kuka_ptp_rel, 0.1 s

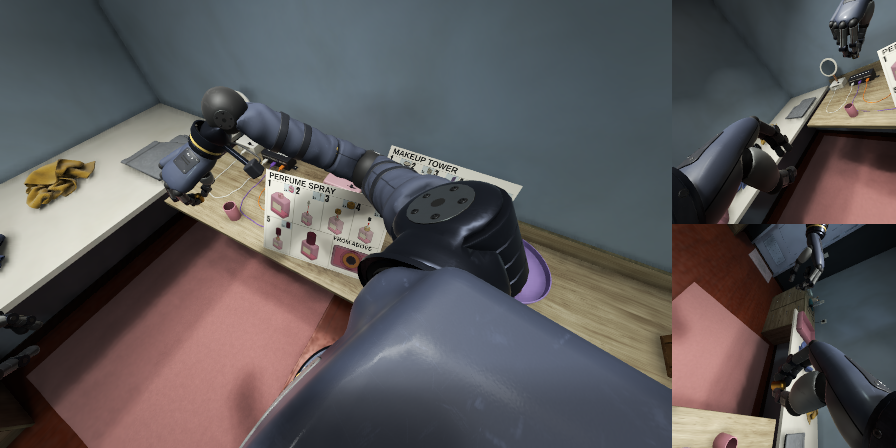R joints 50 39 -35 109 72 -77 -44, 555 -135 372, 43 -1 -90, 9 100 3, 8, tips 15 33 124, 23 55 125, 5 55 125, -10 43 56, -22 42 51. L joints 14 39 -5 129 49 -67 4, 511 200 360, 37 -21 -90, -78 45 -43, 22, tips 15 -29 124, 24 -65 125, 6 -65 125, -10 -41 66, -21 -39 60. Torso joints 832. Base. Head -52 55. Camera 95 -56 752, 35 -46 -82, -79 -62 0

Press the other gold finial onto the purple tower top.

R: GRIP(0.0)
L: PTP_REL {A1 0.07, A2 -0.12, A3 -0.17, A4 -0.02, A5 -0.19, A6 -0.01, A7 0.06}
SET_base({forward 0.1, left 0.0, turn_left -2.62})
